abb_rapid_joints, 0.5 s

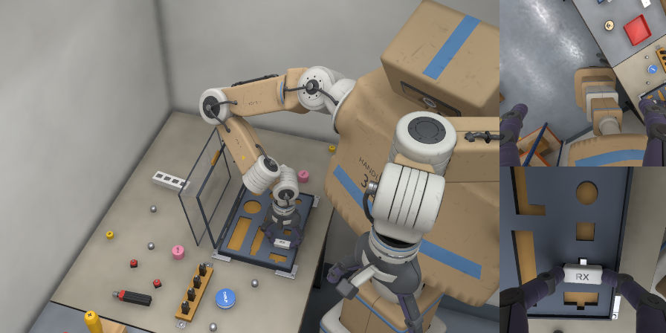R joints 38 61 -103 131 -50 -55 21, 97 -312 35, 0 0 -100, -51 86 0, 40, tips 0 -29 146, 0 28 145. L joints 160 -8 -146 71 -61 84 -117, 377 144 581, 2 0 -100, 0 -100 0, 126, tips 0 75 146, 0 -74 147. Torso joints 627. Base. Camera 766 337 1275, -46 -53 -71, -75 66 -1
T_ROB_R: MoveAbsJ [37.8,61.0,-103.1,130.9,-50.3,-55.2,21.1], vmax, fine, tool0;
T_ROB_R: g_MoveTo 39.5;
T_ROB_R: Set_thumb [0.0,-28.5,146.0];
T_ROB_R: Set_index [0.0,27.6,145.4];
T_ROB_L: MoveAbsJ [160.0,-7.9,-146.3,70.6,-61.3,84.0,-117.1], vmax, fine, tool0;
T_ROB_L: g_MoveTo 126.1;
T_ROB_L: Set_thumb [0.0,74.5,146.0];
T_ROB_L: Set_index [0.0,-74.1,146.5];
Set_torso [627.1];
Set_base [0.0,0.0,0.0];

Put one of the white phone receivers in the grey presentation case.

T_ROB_R: MoveAbsJ [38.1,60.8,-103.1,131.6,-51.6,-55.9,22.7], vmax, fine, tool0;
T_ROB_R: g_MoveTo 25.0;
T_ROB_R: Set_thumb [0.0,-7.8,139.6];
T_ROB_R: Set_index [0.0,-0.6,135.8];
T_ROB_L: MoveAbsJ [160.1,-7.9,-146.3,70.7,-61.3,84.1,-117.1], vmax, fine, tool0;
